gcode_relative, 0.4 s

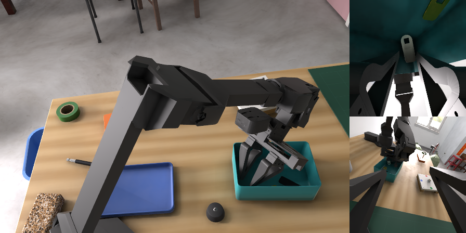R 288 -155 1016, -3 98 -22, 93 10 34, 66. L 194 151 845, -42 56 -71, -88 -43 18, 26. Camera -118 275 1397, 68 1 -73, -8 -99 -9

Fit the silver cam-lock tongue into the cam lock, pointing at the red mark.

T2 G91 G1 X-1.1 Y0.7 Z-7.1 A0.0 B-0.1 C-0.2 S25.8
